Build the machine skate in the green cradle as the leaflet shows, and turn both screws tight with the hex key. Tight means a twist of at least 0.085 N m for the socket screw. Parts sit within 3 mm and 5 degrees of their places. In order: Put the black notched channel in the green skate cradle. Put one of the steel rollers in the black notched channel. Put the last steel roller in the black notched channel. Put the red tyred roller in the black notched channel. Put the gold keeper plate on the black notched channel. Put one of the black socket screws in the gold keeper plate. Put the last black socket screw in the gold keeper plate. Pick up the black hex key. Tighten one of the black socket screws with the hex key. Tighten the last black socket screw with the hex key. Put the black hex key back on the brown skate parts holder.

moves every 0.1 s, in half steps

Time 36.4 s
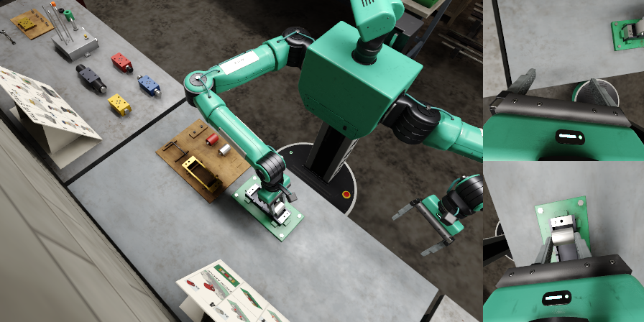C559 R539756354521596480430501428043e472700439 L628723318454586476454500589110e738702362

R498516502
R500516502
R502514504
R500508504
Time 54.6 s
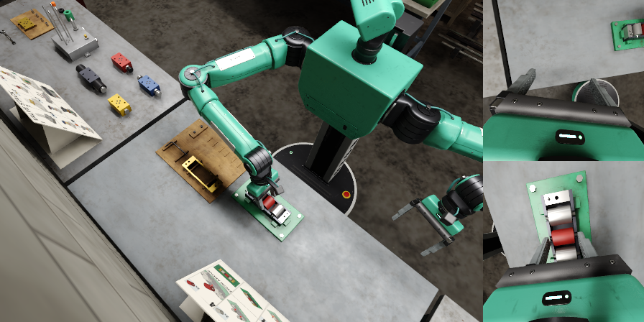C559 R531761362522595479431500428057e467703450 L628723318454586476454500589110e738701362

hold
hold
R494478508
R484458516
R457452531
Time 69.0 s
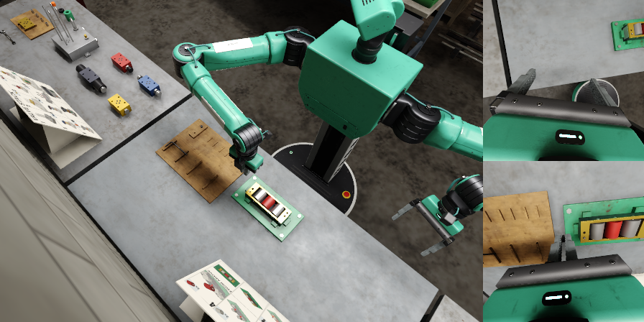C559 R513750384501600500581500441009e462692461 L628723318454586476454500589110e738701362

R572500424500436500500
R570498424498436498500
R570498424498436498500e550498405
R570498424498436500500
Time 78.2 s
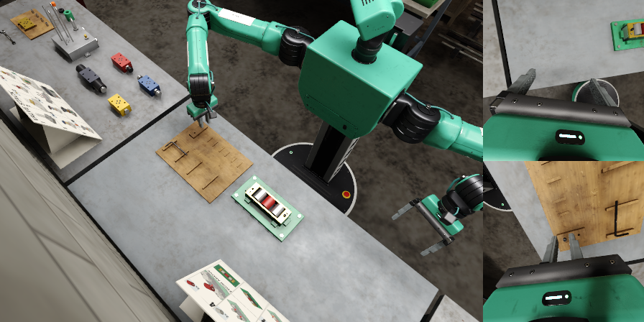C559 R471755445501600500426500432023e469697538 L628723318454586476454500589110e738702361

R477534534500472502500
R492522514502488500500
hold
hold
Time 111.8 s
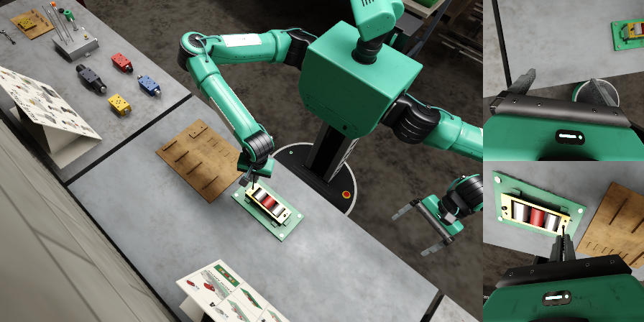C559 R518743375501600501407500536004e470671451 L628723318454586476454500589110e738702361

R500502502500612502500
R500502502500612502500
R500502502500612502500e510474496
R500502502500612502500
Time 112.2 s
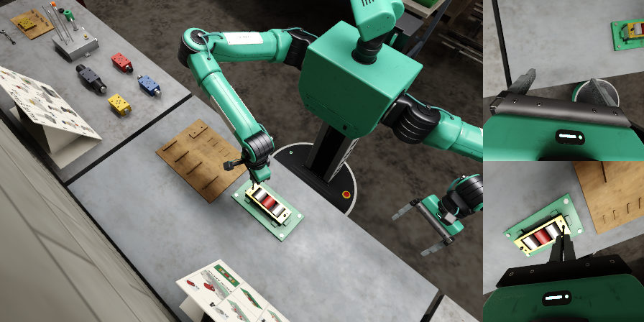C559 R518743374501600502463499593004e471666451 L628723318454586476454500589110e738702361

R500502502500612502500
R498500502500606502500
R498494502500566502500
R500486502500518502500
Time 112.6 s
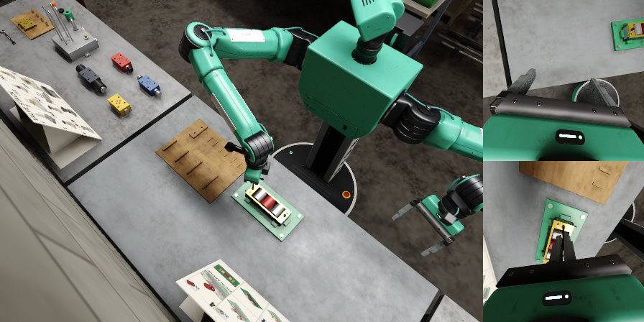C559 R518743374501600502530498595004e473662451 L628723318454586476454500589110e738702361

R500486502498460502500
R500492504498414500500
R500498504500392498500e492522498
R500498502500390498500
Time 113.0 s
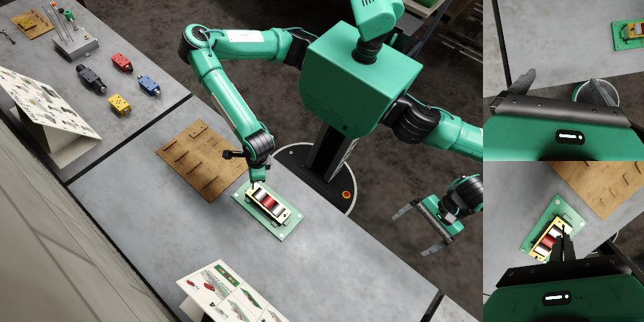C559 R518741375501600502480499598004e472664451 L628723318454586476454500589110e738702361

R500498502500390498500
R500500504500390500500
R500500504498388498500
R500498504498390498500e496518498
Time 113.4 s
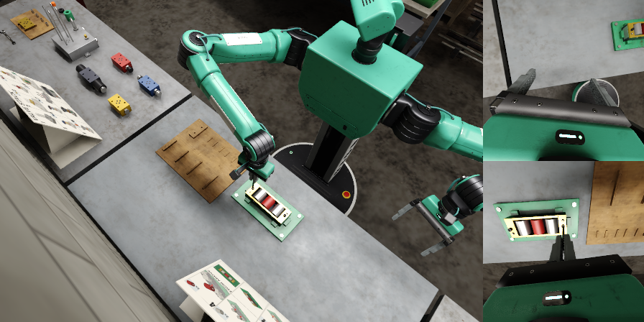C559 R518742374501600502415500552004e470670451 L628723318454586476454500589110e738701362

R500498502500388498500
R500498502500390500500
R500500502500390498500
R500498504498390498500e496518500
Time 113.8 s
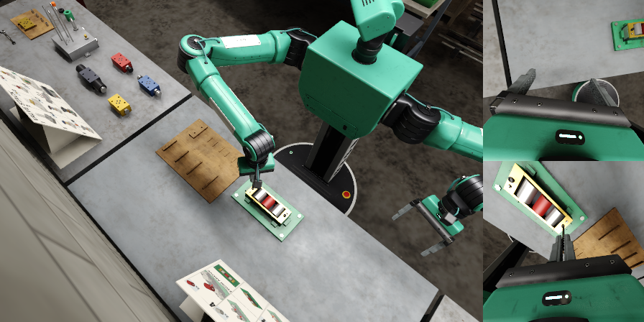C559 R518741374500600502404501473004e469674451 L628723318454586476454500589110e738702362

R500498504498390498500
R502498504500390498500
R500500502500388500500
R500498502498388500500e498512498
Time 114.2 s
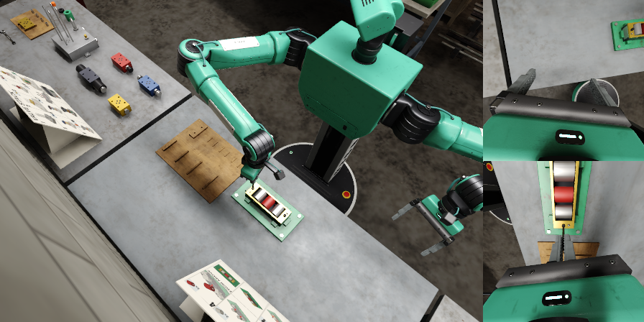C559 R518741374500600501454501411004e468678451 L628723318454586476454500589110e738702362

R500500504500390498500
R500498504500390498500
R500498502500390498500
R500498502500388500500e500510496
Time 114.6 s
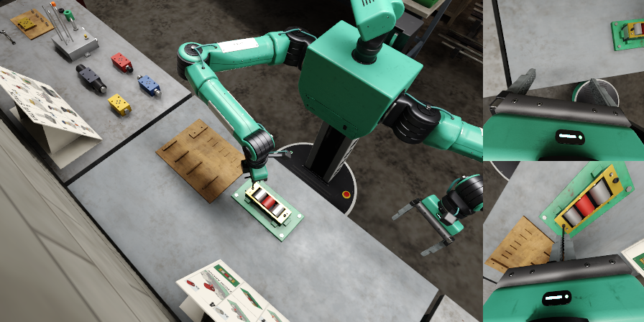C559 R518741375501600501533501406004e467681451 L628723318454586476454500589110e738701362

R500498502500390500500
R500498504500390498500
R500500504500390498500
R500500504498390498500e500508498
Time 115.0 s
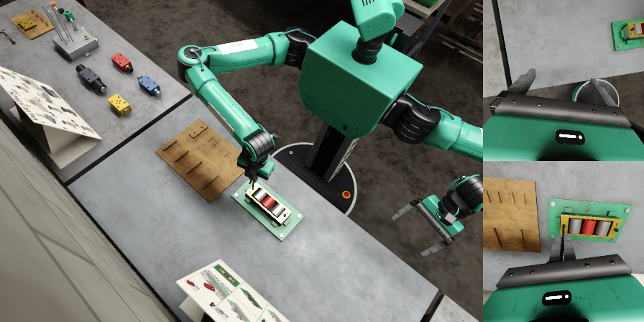C559 R518742375501600502591500459004e467684451 L628723318454586476454500589110e738702362

R500498502498388498500
R500498502500396500500
R500500502500436500500
R502502504500476500500
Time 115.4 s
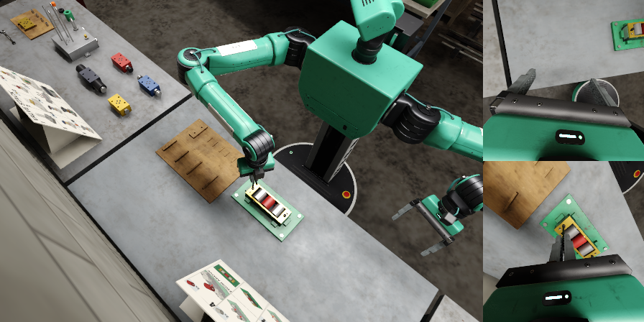C559 R518742374501600501596499526004e467686451 L628723318454586476454500589110e738702362

R500506504
R500510504
hold
R500504504
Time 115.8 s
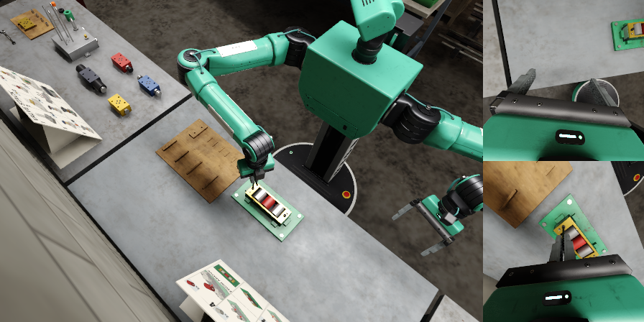C559 R518743374501600501596499528004e467687451 L628723318454586476454500589110e738701362

hold
hold
R500500502500546500500
R500500502500592502500
R500500504500610502500e502490498
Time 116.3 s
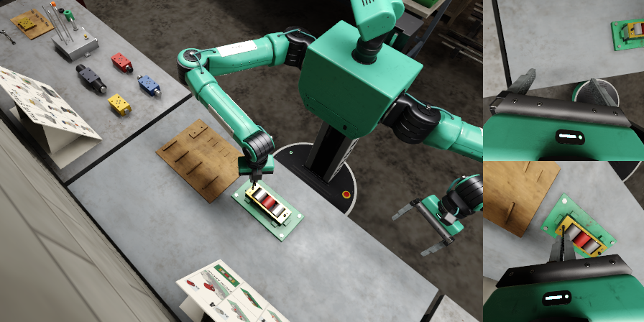C559 R518743374501600501600499496004e467686451 L628723318454586476454500589110e738701362

R500500504500610502500
R498500504500610500500e502488500
R498500502500610500500
R498500502500610502500
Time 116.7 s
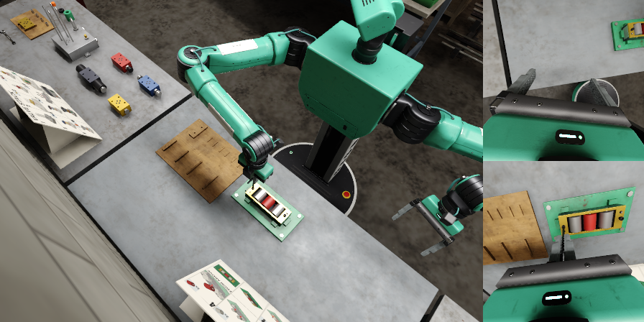C559 R518743375501600501566500425004e467684451 L628723318454586476454500589110e738702362

R500500502502612502500e504486496
R500500504500612502500
R500500504500610502500
R498500504500610502500
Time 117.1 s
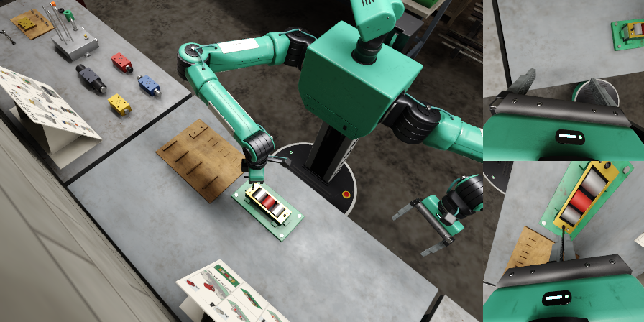C559 R518743375501600501490501401004e467681451 L628723318454586476454500589110e738702361

R498500502502610502500e504482496
R500500502502612502500
R500500504500612502500
R500500504500610502500
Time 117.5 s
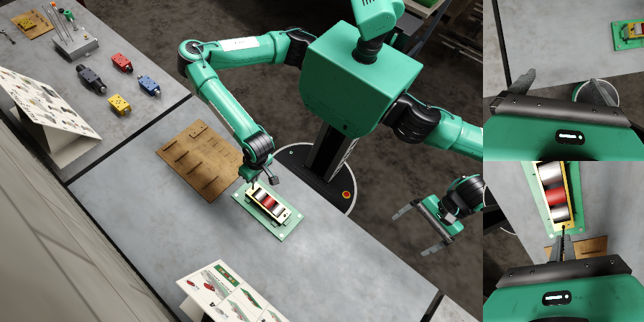C559 R518743374501600501420501440004e468678451 L628723318454586476454500589110e738701362

R500500504500610502500e506480498
R500500502502610502500
R500500502502610502500
R500500504500610502500
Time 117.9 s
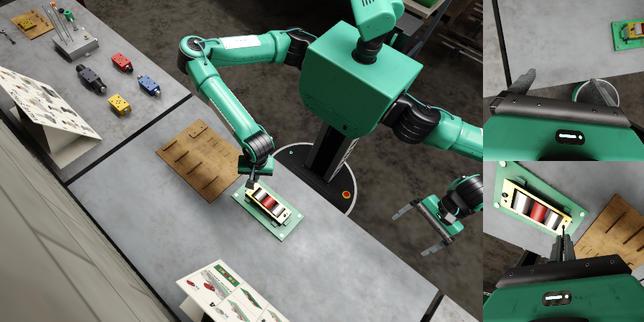C559 R518743374501600502401501517004e469674451 L628723318454586476454500589110e738702362

R500500504500610502500
R500500504500610502500e508478496
R500500502502612502500
R500500502500612502500
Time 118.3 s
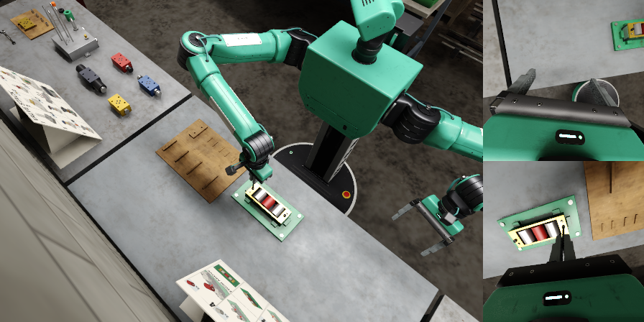C559 R518743375501600501445499584004e470670451 L628723318454586476454500589110e738702361

R498500502500610502500
R498500502500610502500e510476496
R498498502500604502500
R500492502500566502500
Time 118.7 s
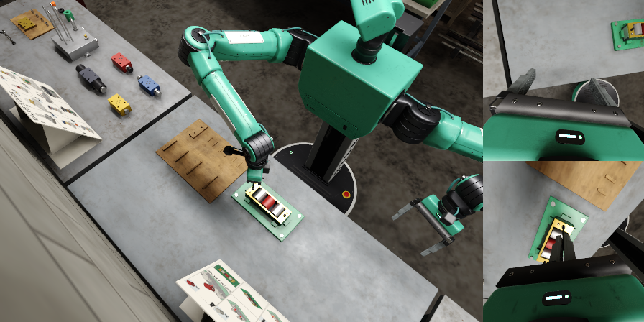C559 R518743375501600501522498598004e472665451 L628723318454586476454500589110e738702361

R500484504500516502500
R498484504500458500500
R500494504500414498500
R500500502500394498500
